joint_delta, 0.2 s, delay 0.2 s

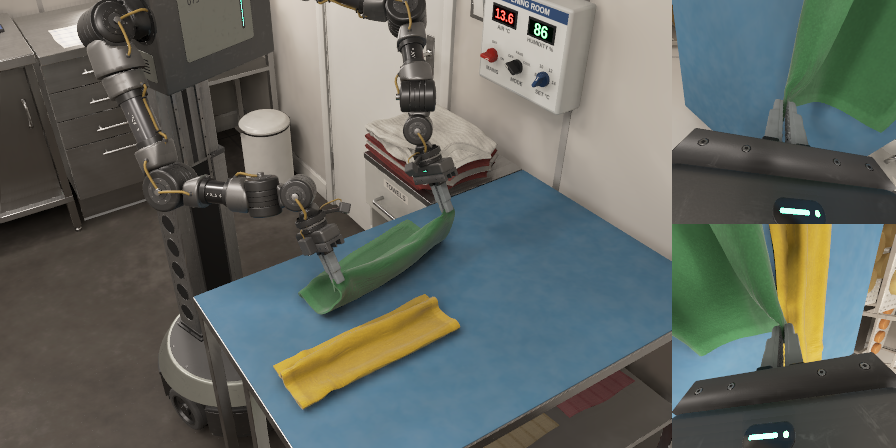R joints 28 8 -27 80 -14 -73 -44, 652 -164 940, 52 -3 -85, 85 -8 52, 5. L joints 81 20 -122 71 -35 -19 47, 684 204 950, 48 -4 -88, -87 8 -48, 6. Torso joints 929. Base. Camera 1515 -1043 1959, -57 58 -58, 74 68 -4

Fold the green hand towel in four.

R547485482371512568491495 L453455496371541546455502 B500500500
